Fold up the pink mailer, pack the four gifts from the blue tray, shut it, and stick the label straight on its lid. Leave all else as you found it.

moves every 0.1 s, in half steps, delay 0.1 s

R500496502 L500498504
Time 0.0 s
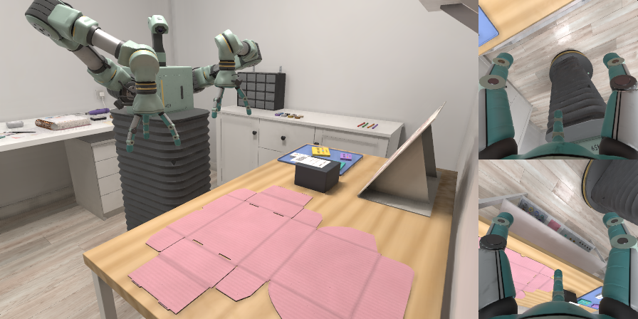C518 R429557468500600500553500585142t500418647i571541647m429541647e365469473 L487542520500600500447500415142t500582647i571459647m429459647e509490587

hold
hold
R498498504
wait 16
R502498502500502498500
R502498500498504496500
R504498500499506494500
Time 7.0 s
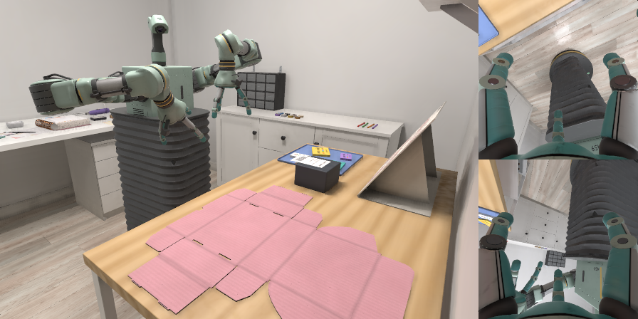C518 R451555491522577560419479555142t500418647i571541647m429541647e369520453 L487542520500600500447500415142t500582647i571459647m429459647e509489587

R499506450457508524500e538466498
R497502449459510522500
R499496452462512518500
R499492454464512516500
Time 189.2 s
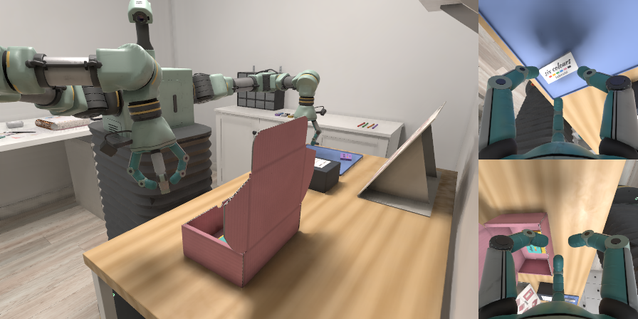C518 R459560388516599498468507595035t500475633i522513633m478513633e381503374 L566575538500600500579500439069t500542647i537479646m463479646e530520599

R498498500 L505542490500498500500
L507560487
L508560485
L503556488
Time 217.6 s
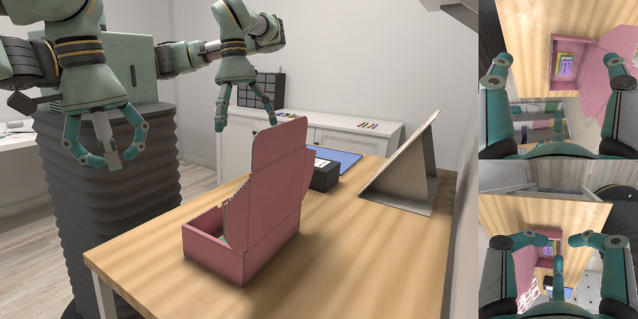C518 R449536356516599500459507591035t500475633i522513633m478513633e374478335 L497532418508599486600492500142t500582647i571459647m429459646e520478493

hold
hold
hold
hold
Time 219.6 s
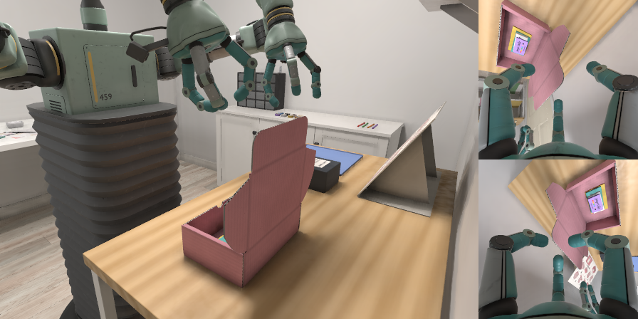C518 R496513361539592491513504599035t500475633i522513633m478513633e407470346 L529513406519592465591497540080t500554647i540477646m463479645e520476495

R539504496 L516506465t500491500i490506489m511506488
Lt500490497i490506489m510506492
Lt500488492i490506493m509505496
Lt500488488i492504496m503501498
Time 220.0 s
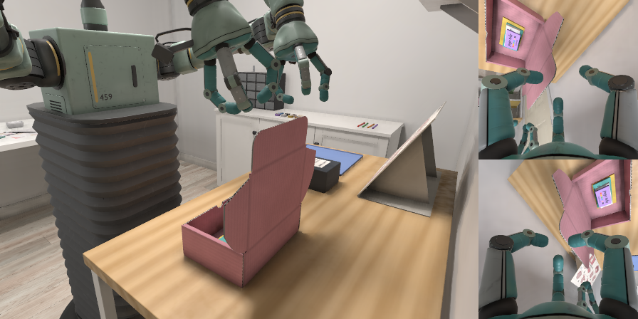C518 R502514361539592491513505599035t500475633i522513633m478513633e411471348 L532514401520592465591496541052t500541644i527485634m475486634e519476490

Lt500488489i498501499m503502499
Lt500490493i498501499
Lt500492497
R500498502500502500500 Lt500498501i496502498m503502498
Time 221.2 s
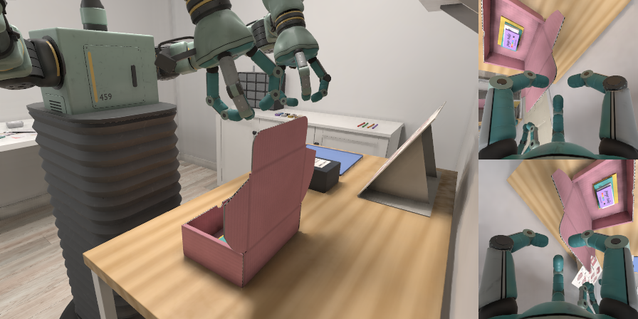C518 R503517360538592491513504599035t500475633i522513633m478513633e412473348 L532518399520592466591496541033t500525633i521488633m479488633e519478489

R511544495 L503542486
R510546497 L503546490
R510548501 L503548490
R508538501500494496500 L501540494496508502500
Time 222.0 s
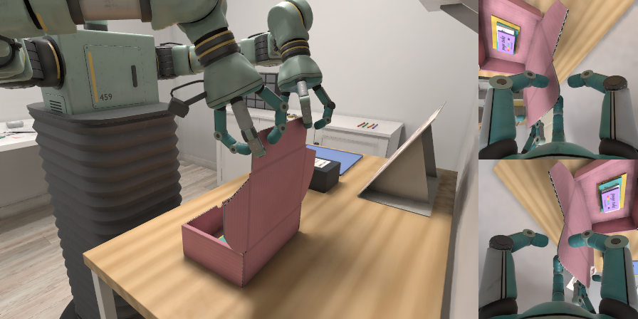C518 R507530360544590499500501600035t500475633i522513633m478513633e412484344 L533530395513590458596499528034t500525633i521488633m479487633e521489490

R499498506508464483500 L494496499482536502500
R499496506508464483500 L494498499482536502500
R499496506506464483500 L494498499482536502500
R499498506506464483500 L494498499482536502500
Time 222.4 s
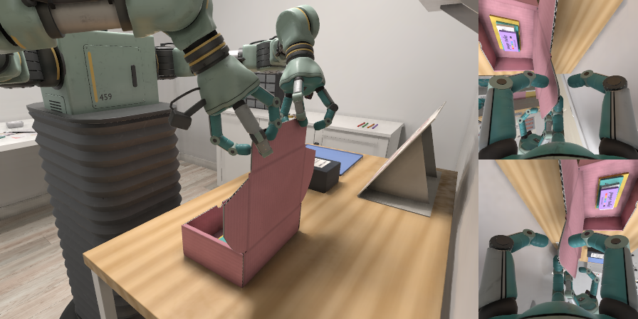C518 R507530361552584514478498597035t500475633i522513633m478513633e407490341 L532530394501584446600502506034t500525633i521488633m478487633e523495494

R499496506508464483500 L492496499482536502500
R497498508506466483500 L492496501482532502500
R493500509506470485500 L487500505482530500500
R489502513504474484500 L485502508484526500500
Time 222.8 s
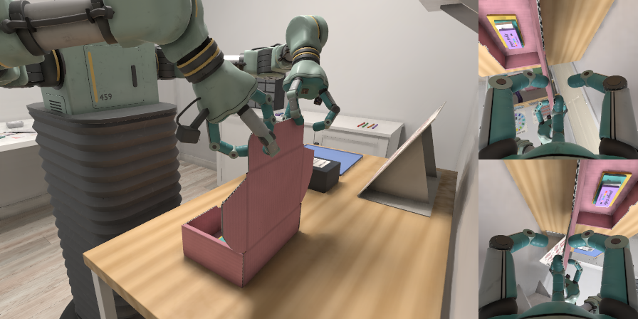C518 R507530362556578528458497591035t500475633i522513633m478512633e404495340 L530530394489578439599503485034t500525633i522487633m478488633e523500497

R486504515504476484500i500499500 L483504510484526498500i500500499
R487506513502474482500 L485504508484526498500m501499499
R491508509498470482500 L487508507483530494500i500501499
R495508508494468481500i500498500 L491508505483532490500
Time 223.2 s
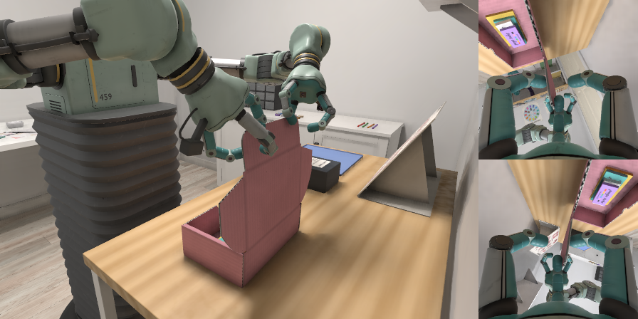C518 R505530365558572539443501582035t500475633i522514633m477512633e401501338 L527530395479572434595499469035t500525633i522486632m477488633e523505500

R495510508494468481500m502501500 L492510503483532488500
R495510508492468483500i500497500m503502500 L494510503485532488500i500502500m503498500
R497514508490468485500i499496500 L494512503489532487500i500503500m504497499
R497514506487468489500m505503499 L494514501492532485500
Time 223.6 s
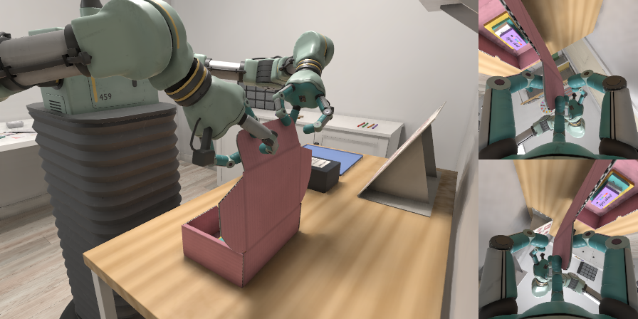C518 R504532366557568547429512570036t500475633i522514633m476511633e401504338 L526532395471568432587489451036t500525633i522485632m476489633e523508501

R497514506487470491500i500495500 L494514501494530485500i500504500m505497499
R497514506487470491500 L494514501494530485500i500504500m505497499
R497512508487470491500m505502499 L494512501496530483500
R495512506483470492500i500496499 L492512503498530482500i500504500m505497500
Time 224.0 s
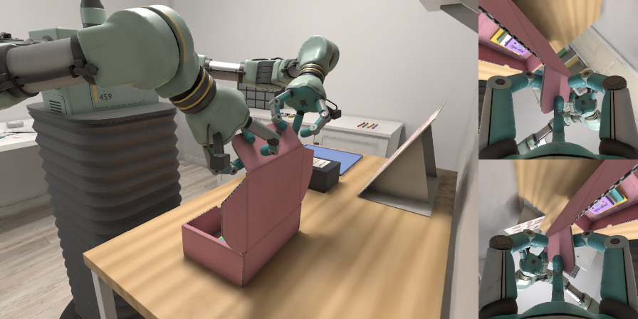C518 R504534367553568551420520557035t500475633i522513633m477512633e403505339 L525534395465568435576481439035t500525633i522487633m478488632e523508499

R495512506478472496500 L493512505500526478500
R493514505474474497500m504503499 L493514505502524476500i499504500
R493514505472476497500 L495514506505524472500
R492514503472478497500 L495514508505524472500i499503499
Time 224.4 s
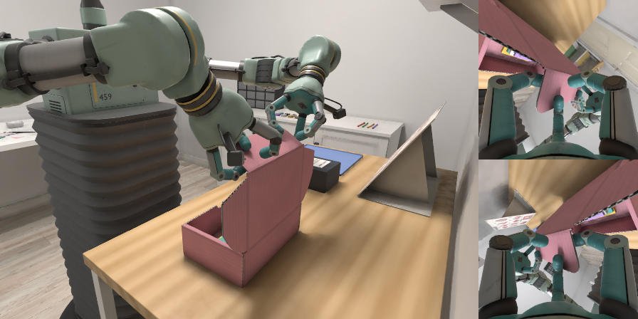C518 R503536368546573551413528539034t500475633i522512633m479511632e406503340 L524536396464572441563472427034t500525633i522488633m479488632e523507497

R492512503472478497500i499498498 L495514508505524472500
R492510503478482500500m502504500 L495510506504520478500m503496500
R496504504486488501500m502504501 L496506504503512486500
R498500502 Li499502498
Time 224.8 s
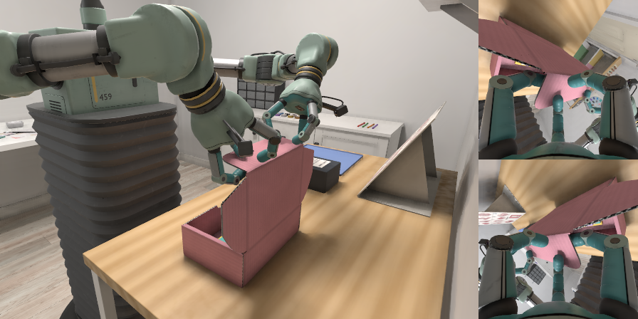C518 R502539368541579545409534524033t500475633i522511633m480512631e407501341 L523539397468579448547466419033t500525633i522488633m480487632e523503495

Ri499499499m501503502 Lm501497501
Rm500503502 L500498502i499501498
hold
R496498498496504500500t500498500i500500499m498504502 L502498504502496496500t500502499i501500498m499496501
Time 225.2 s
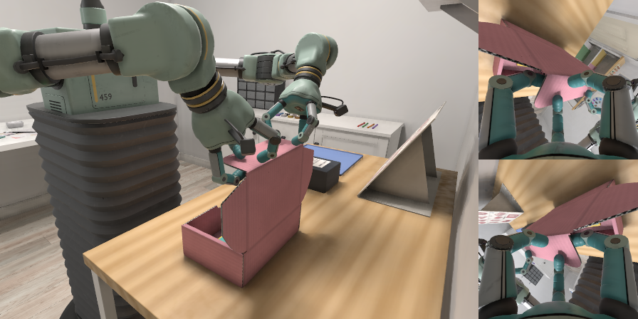C518 R502539368541580544409534522033t500475633i522512633m480513632e408500341 L523539397468580449546466418033t500525633i522488633m480487632e523503494

R493500491490512503500m497504501 L507498511505488490500m498496501
R487500487483520506500t500497500i502501498m495504501 L510498515510480485500t500503500i503499499m496495501
R486500484481524508500 L514498520512476483500i502499499
R486500484481526508500t500497500i504502499m497504500 L514500518514476483500t500503500i503498499m497496500
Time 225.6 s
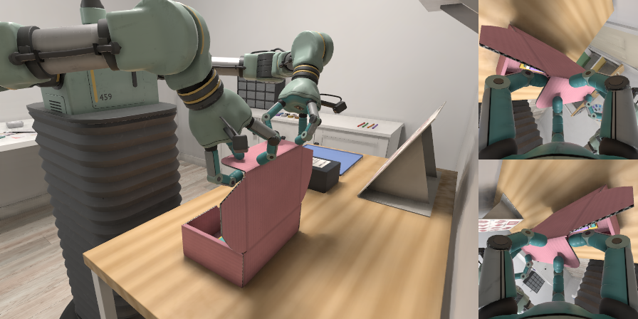C518 R501539366542583536410534527040t500472633i523513632m475515633e406498340 L525539398477583450551466421040t500527633i524487632m476484633e523502496

R488500485481524508500i503502501 L514500518514476483500i502498500m498498500
R494500485477516510500t500497500i504503502m497503500 L513500511516484482500t500504500i503497501m497498500
R499498488474502515500i502502501 L512498505520498478500m498499500
R505496490470488519500t500496502i503502503m498503502 L510496497525512476500t500504501i503498503m497498502
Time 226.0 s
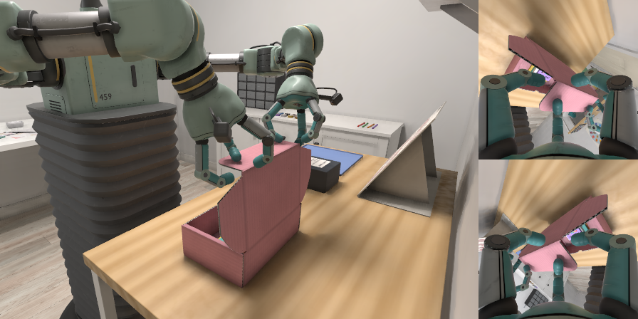C518 R499539363541589520412533534049t500469633i527515632m470518633e405494340 L528539401492589455557467425048t500531632i527485632m471482633e523497497

R507494491470482521500 L511494495527518477500m498498503
R509492491470480521500t500496504i503502504m499503505 L511492495527520477500t500504504i503498504m497497505
R507492493470480521500m500502505 L509492495527520475500t500502504i502499503m499498505
R509494495472476517500t500498503i502501503m501501505 L507494493524524478500t500502504i502499503m500499505
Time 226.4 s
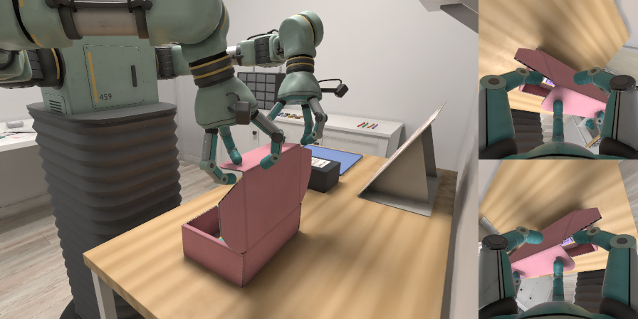C518 R501539360529596507406527520057t500465636i530517636m466520636e413486345 L531539401501596471545473415057t500535635i530482636m466480636e521489489

R510498499478470514500 L505496490520530484500t500501502
R514500501485464512500m503500502 L501500486515534490500
R516502504489462511500m503500502 L500500484513538491500m502500502
R516502504491460511500t500498501i501501501 L500502484513538491500i501500501
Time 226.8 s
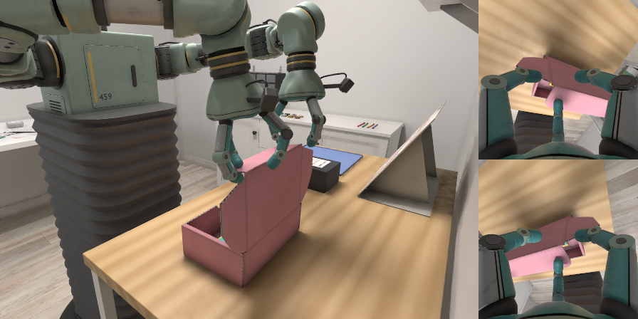C518 R503538360518598499402518496058t500464638i532518638m466520640e422480352 L532538399506598482523482404059t500536638i532482638m466480640e517483479

R515502506491460511500 L500502484513538493500t500501501m502500501
R515500506489460511500 L500502484513538493500t500502501i501499501
R515500506489460509500 L500500484513538493500
R514504501499468510500 L501504488510532501500t500501501m501499500
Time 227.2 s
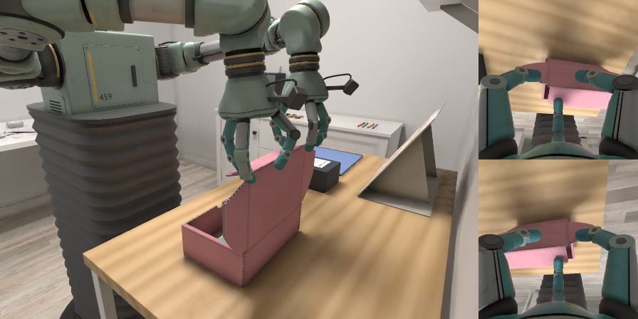C518 R506539360512599497405511472059t500462639i533519639m468519641e428478357 L532539396506599490499490401060t500538639i533481639m467481641e513481471

R510512497515484512500 L505510490508518515500
R509518493527496515500 L511518493507504529500
R509522491531502515500m500501500 L513520493507496533500m500499500
R507518493529502513500 L511518495505496531500
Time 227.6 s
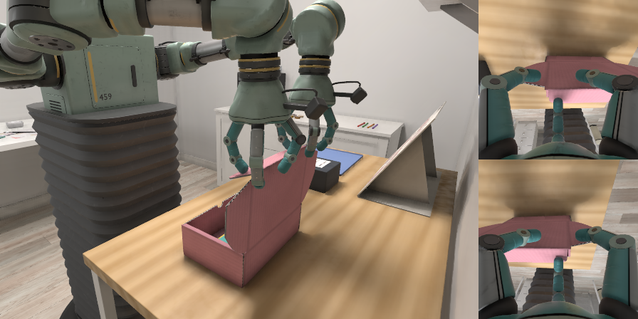C518 R507540360505600507406507466059t500462639i533519639m468519641e433480362 L533541394494600494493494400061t500538640i533481639m467481641e510482465

R502512498 L502510498502498520500m501500499
Rm500500499 Lm501500499
R495500506502500498500
hold
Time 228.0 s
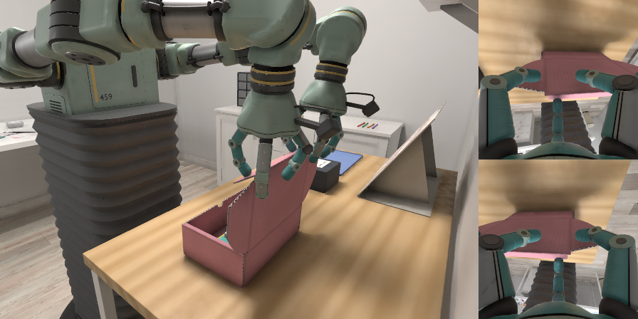C518 R508542359500599517406505467060t500462639i533519639m467520639e440485369 L534542393483598495495494400061t500538640i533481639m468480639e505486455

Lm500501500
hold
Lm500502500
R496502504500504500500m500499501 L495502506500494498500
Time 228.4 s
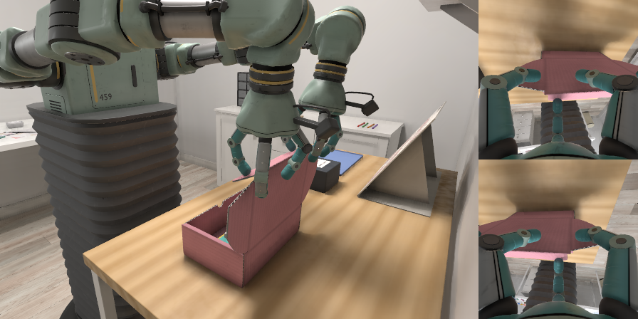C518 R508542359500598517406506468060t500462639i533519639m467520639e440485369 L534542393483598495495494400061t500538640i533481639m468480639e505486455

R496506502498518500500 L499506508500482498500
R494512501498530500500 L501510512500468498500
R492516499498540500500m500498501 L505514513500460498500
R492516499496542500500 L503516512500458496500m500501501
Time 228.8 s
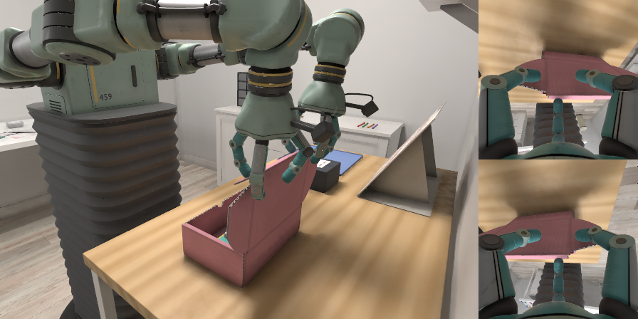C518 R508544358502599516402505481060t500462639i533519639m467520640e438486366 L535544394485599493510495401060t500538640i533481639m467481639e508487460

R492514499494542497500 L501514512499458492500
R492510501490540495500 L497510512499460490500
R490508503489540493500 L493508511497460488500
R489508505488540495500i500500501 L493506509497460488500i500500501
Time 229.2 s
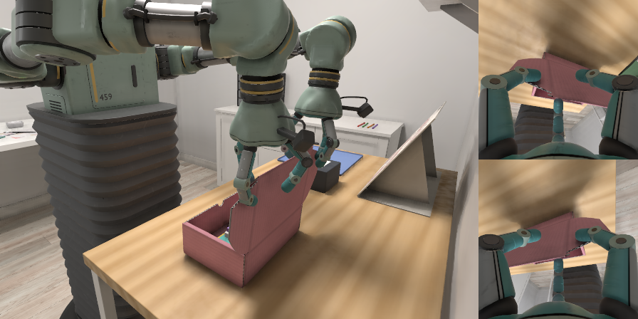C518 R507546358507599510400507506060t500462639i533518639m467520640e432485360 L536546396492599490534494406061t500538640i533482639m467481640e512487467

R490508503488542495500m501497499 L495506508497458488500
R492508503490542495500i500501501 L497508508499458490500i499499501
R490506501492544497500 L497508510501456492500
R488506501496546498500m500496499 L497506512500456496500
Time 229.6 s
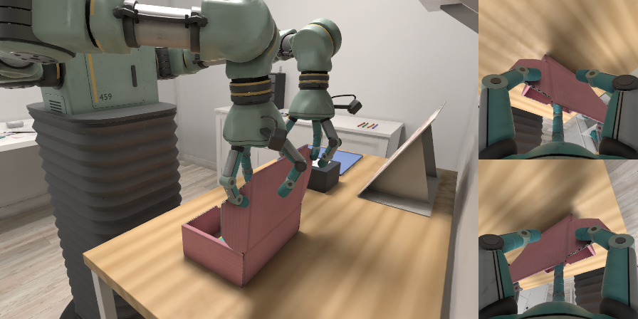C518 R506548358511599502404510527060t500462639i534518640m467520640e429485357 L535548397501599489553490416061t500538640i534482640m467480640e514487471

R488504501498548500500i499502500 L497504514500454498500i499498500m500503499
R488504501500546498500 L495502514498454498500
R487502505500544500500i499503500 L491502513498456500500i499497500
R489502507500542498500i499504500m500494500 L489502511498458502500
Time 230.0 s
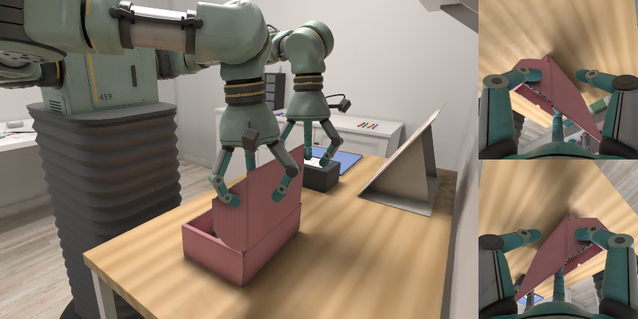C518 R504548358512599498417511555060t500462639i533517640m467521639e426485354 L535548399506599490576489436060t500538640i532483640m467480639e516487475

R489502511502542498500 L487502509498458502500i500496500m501504500
R488502515502538496500i500505500 L483502506498462502500i500495500m500504500
R485500527505530494500m498493500 L471498507494470503500
R484498537509520491500i500506500 L461498508487480505500m498505501
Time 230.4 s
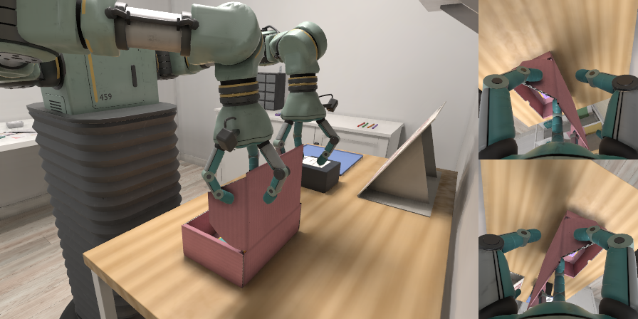C518 R502549360513599496431511572057t500462639i532516639m471520639e424485353 L532549400507599489588489454058t500538640i532483639m470480639e517488477

R482496538514506485500i500507501m495494501 L459496508481496508500i500494501m497505501
R482494534516492482500i500507500m494494501 L463494510479508510500m496504501
R481494528516484480500i499507500m494495501 L469494511477516512500i499494500
R483496526516482480500i498507500 L469494511477520512500i498494500m497502500
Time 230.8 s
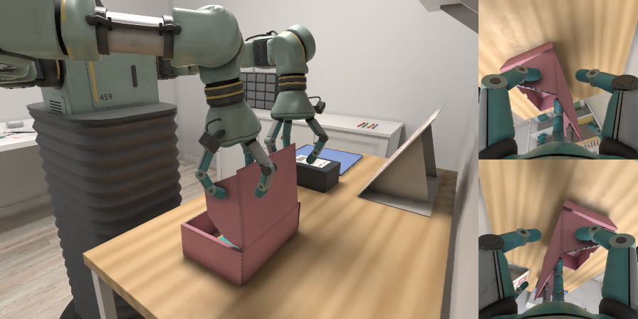C518 R499549365521598503432512573060t500462639i535518639m468517640e419487348 L527549401503598480589488455060t500538640i535481640m468483640e519490483

R483496524518482480500m496497500 L471496511475520511500m497501500
R481498526514482479500i496505500 L471498511475520509500i496496500
R477504526506484477500m498499500 L468506517476516499500i495497500m499500500
R471512529497488474500i495503500 L466512521475512489500i495498499
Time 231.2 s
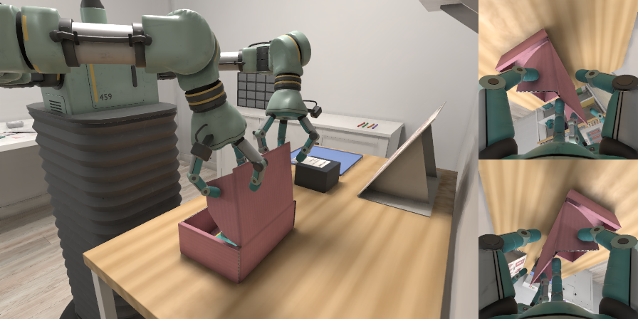C518 R496549369533593515425515565063t500462639i535522640m464516640e408493342 L522548403494593464583485446063t500538640i535478640m465483640e523497495

R469516529491490471500i495501500m500499500 L463518524476510483500i494499499m500499499
R469516527489492473500 L465514523478508484500i495500499m501499499
R480508518i496499500m501500500 L476510514485506488500
L487502507492502495500i496501500m501499500
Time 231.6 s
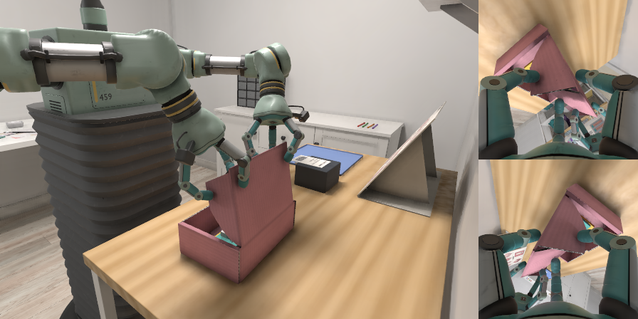C518 R491551373546588513426531559062t500462639i532522640m464515640e400498338 L516551407501588453578469445061t500538640i532478639m466482639e524502505

Ri497498499m502501499
R500500502500500500500t500501500i498498499m502501499 L500498500i497501500
Ri498497499m503502499 Li498502500
R495502506496500498500m503502500 L496502504498500498500
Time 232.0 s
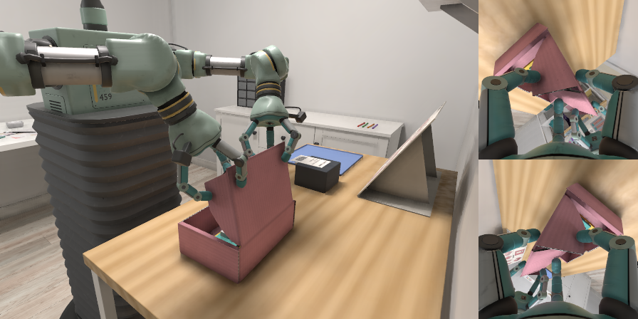C518 R491551374547587512426531559061t500461640i532521640m466517639e399498337 L516551407501588452577469445061t500538640i532479640m466482639e524502505

R487512513491498493500i499497499m502502500 L485512512495500487500i498502500
R476522520483496486500t500502500i499497500 L474522521492500479500m501499501
R469530525478494484500m501501501 L467530527491500473500i499502500
R469532525475494485500t500503500i499498500 L467530529493500473500
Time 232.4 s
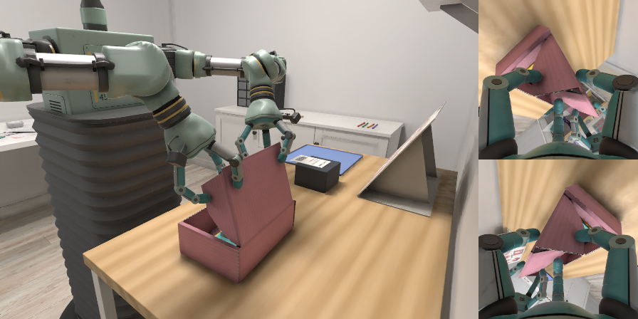C518 R488554376552585506427541555061t500461640i533519639m467519639e397500337 L513554409510585449574459446061t500539640i532481640m466481640e524504508

R472530521476494496500 L471530525501504476500
R476530516477492506500e521490506 L478528522510506479500t500498499i499500499
R479530512477492512500 L482530518518508482500
R479528512476492514500m500499500 L484528516522506482500
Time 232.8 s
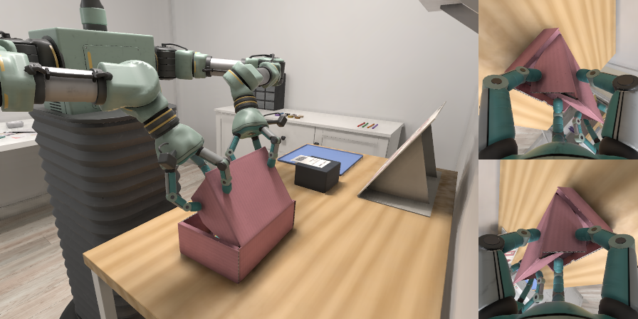C518 R485559378553585498425548546061t500462640i533518640m467520640e397500337 L509559413520584450567451444060t500539640i532482640m467481640e524505508

R481526510478496518500 L486526515524504484500i500499500
R485522508480500520500t500502499i500501500 L489522513524500486500i501499501
R487520507480504520500i501501500 L491518511523496488500m500501499
R487520505480504522500m501499499 L491520511525496489500i501500500
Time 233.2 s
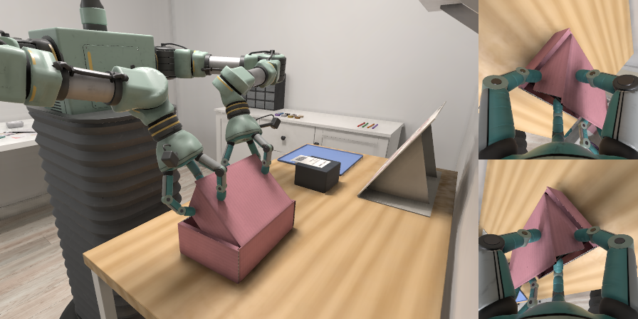C518 R481564380543589486419545538059t500463639i532518639m466520640e407496341 L507564416527589463561454435060t500538639i532481640m467480640e523501499

R487524505481504526500 L491522509531496489500i501500500
R489522505483504528500 L491520509533496491500
R492514503 L493512505t500499501
R496506502495502510500t500501501 L496504504510498497500
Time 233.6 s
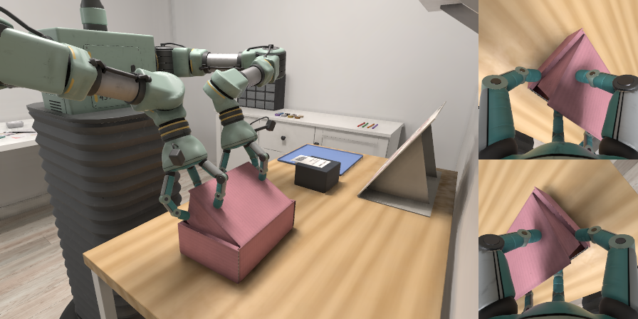C518 R479568380531592476414538535059t500463639i532519639m467520639e414493345 L506568418533592479560462429060t500538639i533481640m467481639e522498490

Rt500500501
Rm501498500
hold
hold
L500500500m501501500
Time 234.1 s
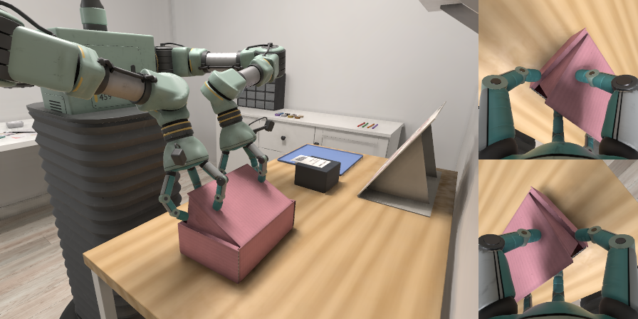C518 R479568380529592474414537535060t500462639i532519639m467519640e417492346 L506568418534592481560463429060t500537640i533481640m467481639e521497487

hold
L500502500
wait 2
Lt500501500
hold
Rt500500501m502498499
R491502505510500505500 L493502507501500512500
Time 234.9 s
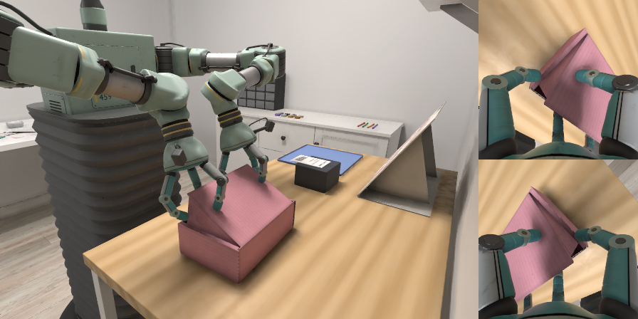C518 R479569380529592474414537535060t500463640i532519639m467519640e416492346 L506569418534592481560463429060t500538640i533481640m467481639e521497487

R483506510523500508500t500499502i502501502m500498501 L482506514501498526500t500501501i502499502m499501503
R478506516531502511500t500499502i502501503m499499502 L478506518503496532500t500501502m498500503
R480502516529504513500t500499501i501501502 L476500514503494530500t500500502
R484494516525506513500t500499503i502502503m497501504 L479494510503492526500t500500503i502499503m498498503
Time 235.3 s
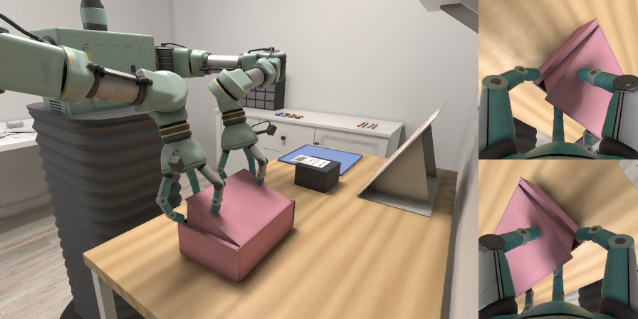C518 R476570382523597488412526540064t500459642i534520642m466519641e412495343 L503570420519597482566474430065t500542642i535480641m465480642e522501492

R486492517521508512500t500500501i501501501m498500503 L481492508505492525500t500499502i501500501m499499501
R486492517521508510500t500498505i503502505m495502507 L481492508506492523500t500502505i503498505m497498504
R488492515521508510500t500499504m497502504 L481492508506492523500
R489496513523508514500i502501503 L483496506507492525500t500500504
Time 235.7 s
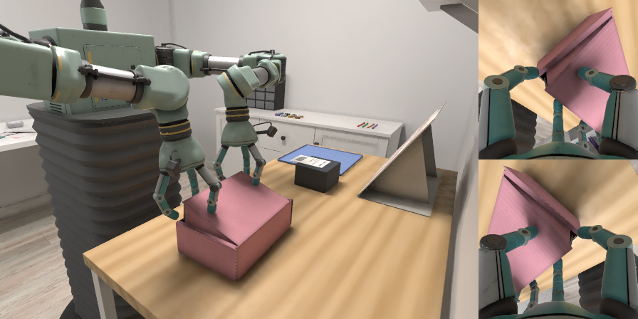C518 R473569385516599500413514547073t500455647i538522646m461522648e410497342 L499569421505599486573486433073t500545647i538478646m462478646e523502494

R493500511522508518500t500502501m501500499 L485500505509494527500
R495504512524506521500m501500499 L490504503513494530500
R497504510524506521500 L490506501513494530500t500498500
R495512508518504516500 L492514503512496523500t500498499
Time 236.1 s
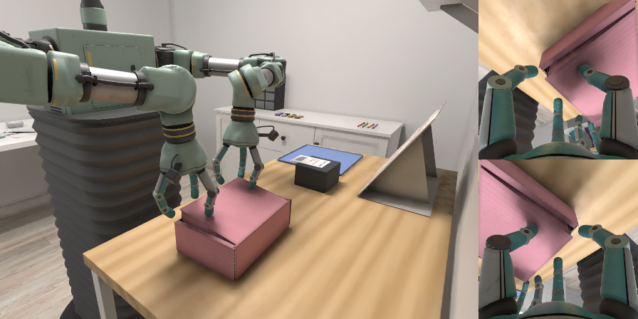C518 R472569387504599513414497552072t500456648i538522647m462522647e411499343 L497569422489599492577503436073t500545649i538478647m462478647e522505494

R493522505 L492524503t500497499
R493522505t500500499 L493524505t500497499
Lt500497499
Rt500500499 Lt500498499
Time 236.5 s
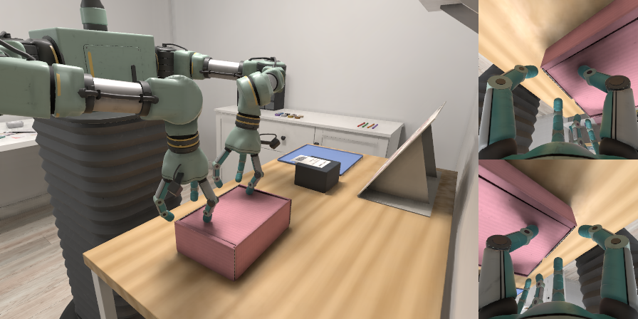C518 R472573388501598517415491552072t500456647i538522647m462522647e411502343 L496573422483598494577509436072t500543647i538478647m462478647e522507494

Rt500500499 Lt500499499
Lt500499499
hold
L498500502
hold
R498498500 Lt500501500
hold
hold
R498500500
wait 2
R498502502 L498502500t500500501
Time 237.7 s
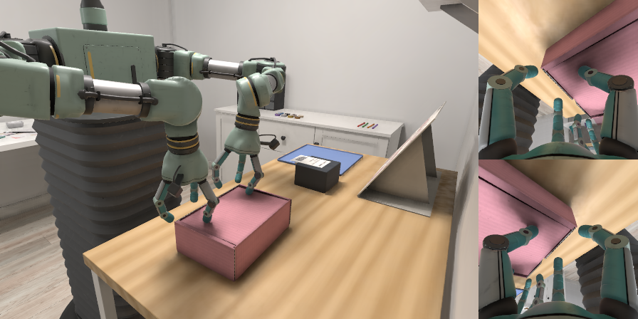C518 R472573388501598517415492552072t500457646i538522647m462522647e411502343 L496573422483598494577509436072t500544646i538478647m462478647e522508494

R498500502t500499501
R496478502 L498480502
R496456498t500503496i496498495m504498495 L501456508498500498500t500496496i496502495m504502495
R498450482498498498500t500505494i496497494m504498494 L514448538491500491500t500491492i489506486m510506486
R496462463495496493500t500505494i496498494m504498494 L526458575482502484500t500489487m510506487
